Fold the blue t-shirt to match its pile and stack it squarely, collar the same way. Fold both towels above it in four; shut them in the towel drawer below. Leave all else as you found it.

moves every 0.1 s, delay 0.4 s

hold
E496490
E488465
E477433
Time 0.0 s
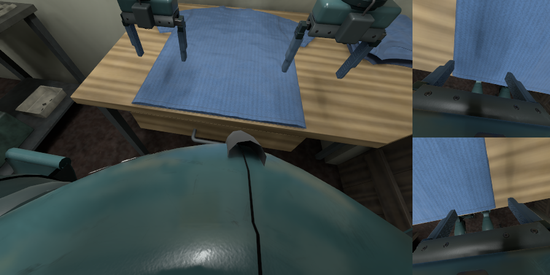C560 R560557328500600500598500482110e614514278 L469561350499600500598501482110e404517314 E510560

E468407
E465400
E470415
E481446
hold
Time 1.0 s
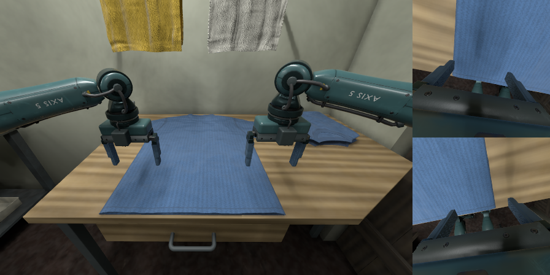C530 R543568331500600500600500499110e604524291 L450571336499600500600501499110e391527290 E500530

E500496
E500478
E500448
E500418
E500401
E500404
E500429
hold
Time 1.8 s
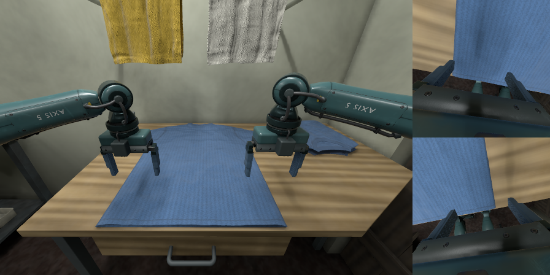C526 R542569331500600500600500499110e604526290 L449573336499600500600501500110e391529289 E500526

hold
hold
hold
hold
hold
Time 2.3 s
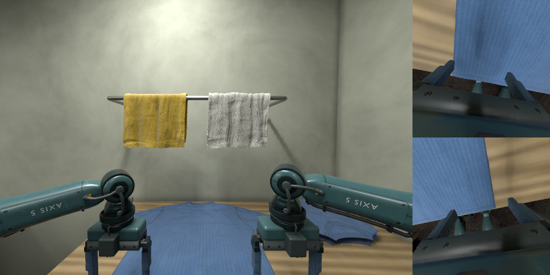C501 R543579330500600500600500499110e604536290 L450583336499600500600501499110e391539289 E500501

hold
E490507
E466523
E433547
E399570
E376587
E367593
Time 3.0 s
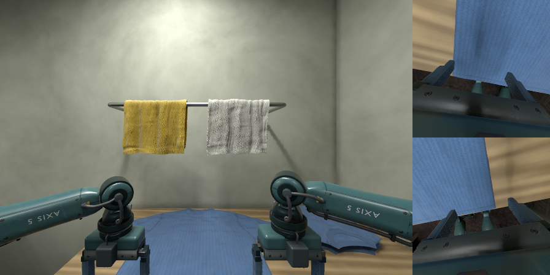C500 R542580331500600500600500499110e604537291 L449583335499600500600501500110e391540289 E500500

E375588
E398572
E433547
hold
hold
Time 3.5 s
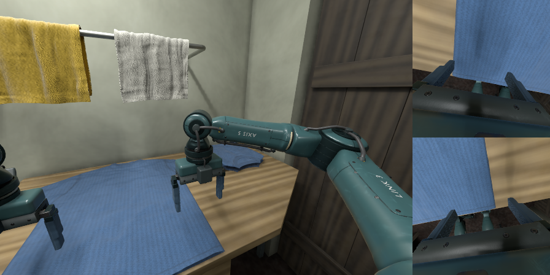C520 R487572338500600500588500547110e561529333 L403575298499600500588501548110e375531229 E471520

hold
hold
hold
hold
E501500
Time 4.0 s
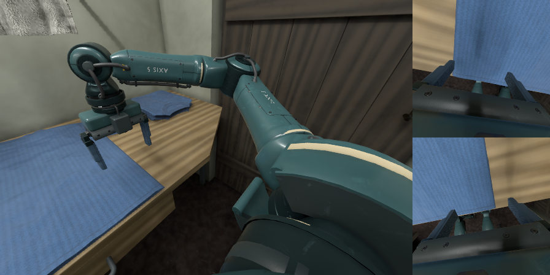C535 R448566328500600499565500576110e518523349 L384569260500600500565501576110e382526186 E450535

E510500
E530500
E558500
E589500
E618500
E641500
E658500
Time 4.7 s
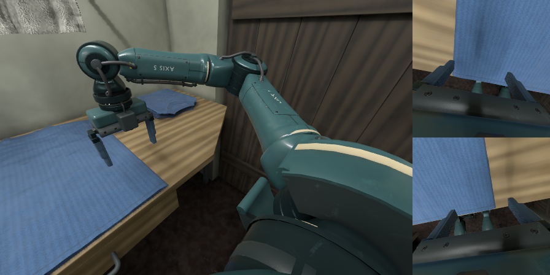C535 R454566331500600499570500572110e525523348 L386569267500600500569501572110e380526193 E454535

E667500
E670500
E664500
E651500
E630500
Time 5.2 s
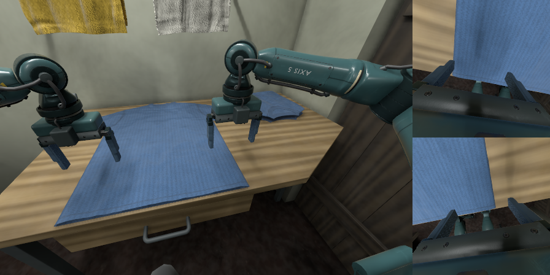C535 R528566337500600500599500513110e594523306 L435569329499600500599501514110e384526275 E492535

E604500
E573500
E542500
hold
hold
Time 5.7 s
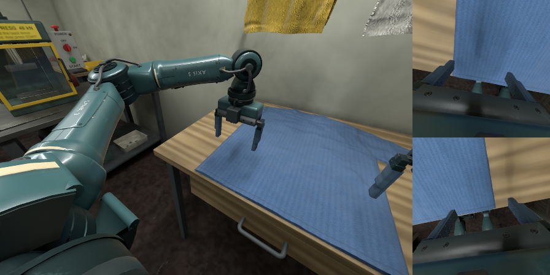C535 R598566282499600500578500437110e621523212 L528569344500600500578501437110e454526344 E539535

hold
hold
hold
hold
E496500
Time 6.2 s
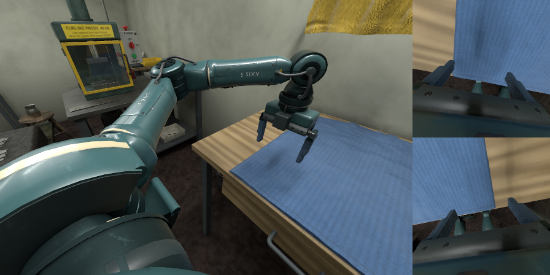C535 R606566262499600500564500423110e615523189 L550569336500600500564501423110e477526351 E550535

E478501
E449502
E414504
E383506
E363507
E358508
E367507
E389506
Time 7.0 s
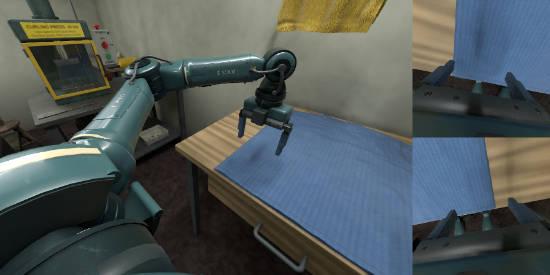C535 R599566279499600500576500435110e620522209 L531569343500600500576501435110e457525345 E540535

E423504
hold
hold
hold
hold
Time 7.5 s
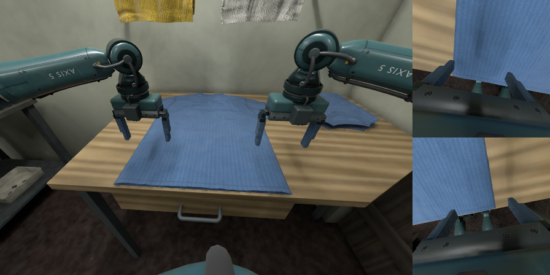C537 R543565332500600500600500499110e604522291 L450568338499600500600501499110e392525292 E500538

hold
hold
hold
R500499500 L500499500
R500496500e500496500 L500496500e500496500
R500491500e500490500 L500491500e500490500
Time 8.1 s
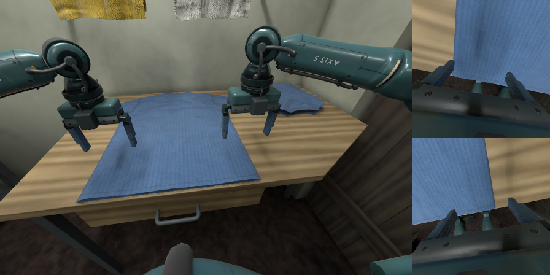C538 R527565338500600500599500513110e594522306 L434568329499600500599501514110e384524275 E492538

R500486500e500485500 L500485500e500485500
R500482500e500482500 L500482500e500482500
R500477500e500479500 L500478500e500479500
R500473500e499476500 L500474500e501476500
R500475500e499477500 L500474500e501477500
R500478500e500480500 L500478500e500480500
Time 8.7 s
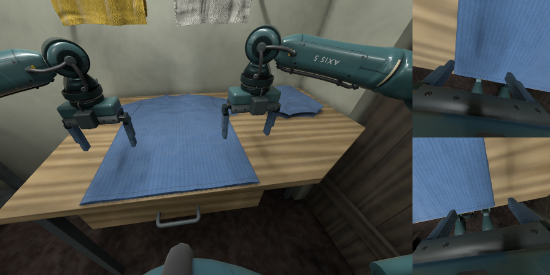C538 R527564338500600500599500513110e594522306 L434568329499600500599501514110e384525275 E492538

R500480500e500480500 L500480500e500480500
R500481500e500480500 L500481500e500480500
R500482499e500481500 L500481500e500481500
R500482500e500481500 L500482500e500482500
R500481500e500481500 L500481500e500481500
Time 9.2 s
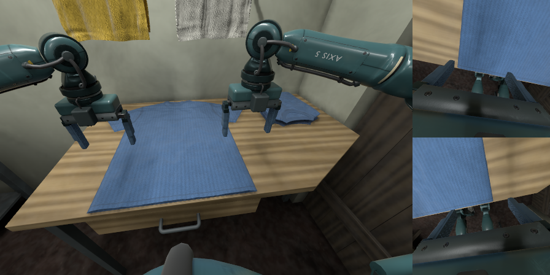C538 R527562338500600500599500513110e594522306 L434566329499600500599501514110e384525275 E492538

R500481500e500481500 L500481500e500481500
R500481500e500481500 L500481500e500481500
R500481500e500481500 L500481500e500481500
R500480500e500481500 L500481500e500481500
R500481500e500481500 L500481500e500481500
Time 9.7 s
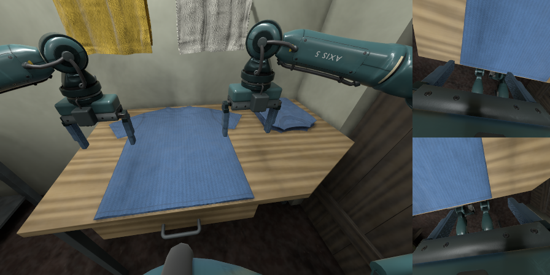C538 R527563338500600500599500513110e594522306 L434566329499600500599501514110e384525275 E492538

R500481500e500481500 L500481500e500481500
R500482500e500481500 L500481500e500481500
R500482500e500481500 L500482500e500481500
R500482500e500482500 L500482500e500481500
R500482500e500482500 L500483500e500482500
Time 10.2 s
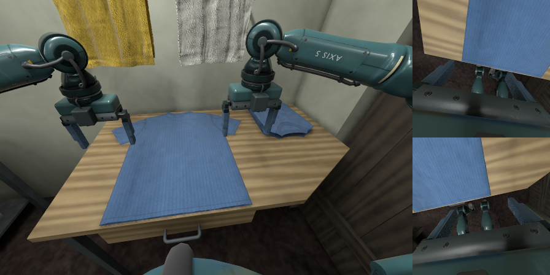C538 R527562338500600500599500513110e594522306 L434566329499600500599501514110e384525275 E492538

R500482500e500482500 L500482500e500482500
R500482500e500482500 L500482500e500482500
R500482500e500482500 L500481500e500482500
R500483500e500482500 L500483500e500482500
R500482500e500482500 L500482500e500482500
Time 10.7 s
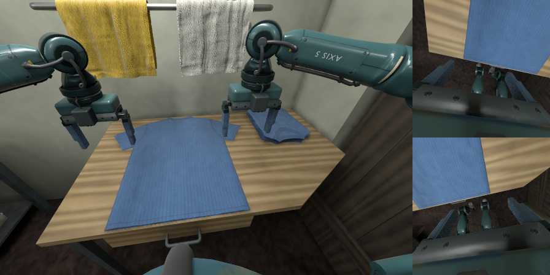C538 R527563338500600500599500513110e594521306 L434566329499600500599501514110e384524275 E492538

R500482500e500482500 L500483500e500482500
R500483500e500482500 L500483500e500483500
R500485500e501484500 L500485500e499484500
R500489500e501486501 L500489500e499486500
R500495500 Le499492500
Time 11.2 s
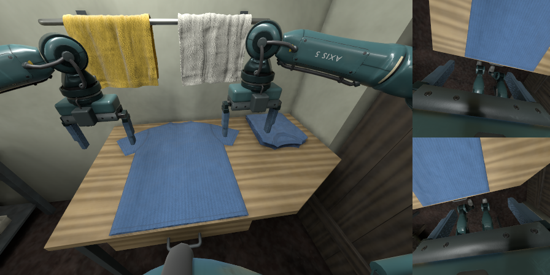C538 R527563338500600500599500513110e594521306 L434566329499600500599501514110e384524275 E492538

R500499500 L500499500
hold
hold
hold
hold
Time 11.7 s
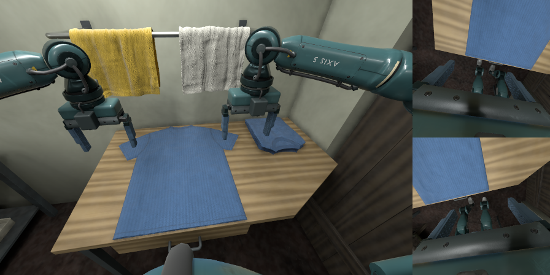C538 R527565337500600500599500513110e594522307 L434569329499600500599501514110e384525275 E492538

R500501500 L500501500
R500504500e500504500 L500504500e500504500
R500509500e500509500 L500509500e500509500
R500513500e500514500 L500513500e500514500
R500517500e500517500 L500517500e500517500
R500521500e500520500 L500521500e500520500
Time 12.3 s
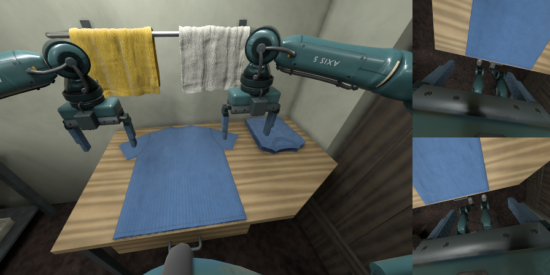C538 R527565337500600500599500513110e594522306 L434569329499600500599501514110e384525275 E492538

R500525500e501523500 L500525500e500522500
R500525500e500523500 L500524500e500522500
R500523500e500522500 L500523500e500522500
R500521500e500521500 L500521500e500522500
R500520500e500521500 L500521500e500521500
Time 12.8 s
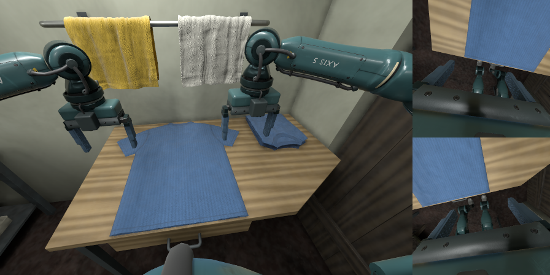C538 R527566337500600500599500513110e594521307 L435569329499600500599501514110e384524275 E492538

R500521500e500521500 L500521500e500521500
R500521500e500521500 L500521500e500521500
R500521500e500521500 L500520500e500521500
R500519500e500521500 L500519500e500521500
R500520500e500521500 L500521500e500521500
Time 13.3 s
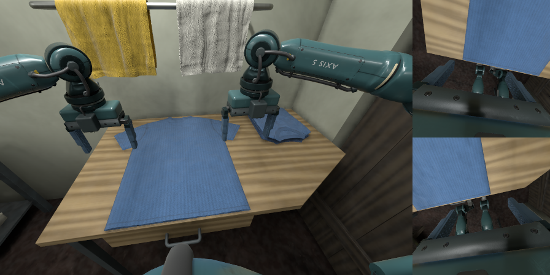C538 R527566337500600500599500513110e594521306 L434570329499600500599501514110e383524275 E492538

R500521500e500521500 L500521500e500521500
R500521500e500521500 L500520500e500520500
R500521500e500521500 L500521500e500521500
R500520500e500521500 L500521500e500521500
R500521500e500521500 L500522500e500521500
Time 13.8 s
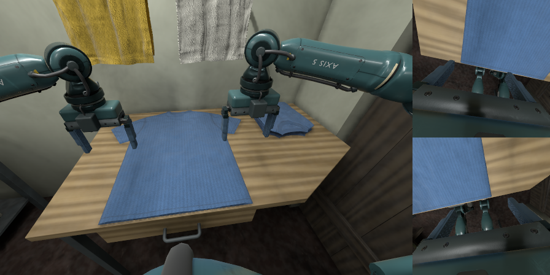C538 R527566338500600500599500513110e594521307 L434570329499600500599501514110e383524275 E492538

R500520500e500520500 L500520500e500520500
R500520500e500519500 L500519500e500520500
R500520500e500519500 L500519500e500520500
R500519500e500519500 L500519500e500519500
R500519500e500519500 L500519500e500519500
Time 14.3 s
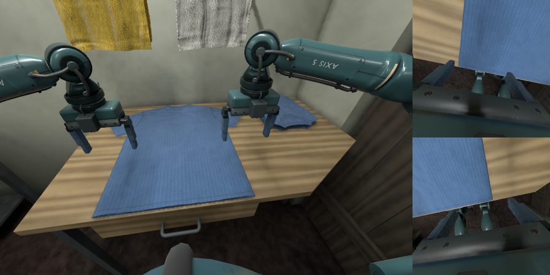C538 R527566338500600500599500513110e594521307 L434570329499600500599501514110e383524275 E492538

R500519500e500519500 L500519500e500519500
R500518500e500519500 L500519500e500519500
R500518500e500519500 L500518500e500519500
R500519500e500519500 L500519500e500519500
R500519500e500519500 L500519500e500519500
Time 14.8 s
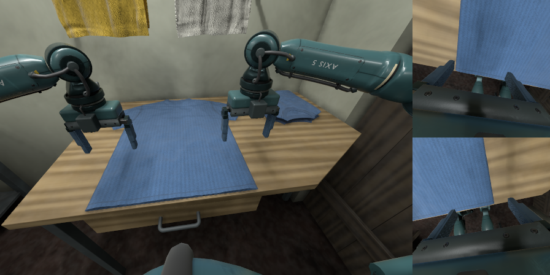C538 R527567338500600500599500513110e594521307 L434570329499600500599501514110e383524275 E492538

R500519500e500519500 L500519500e500518500
R500516500e500518500 L500516500e500517500
R500513500e499515499 L500512500e501515500
R500508500e499511499 L500507500e501511501
hold
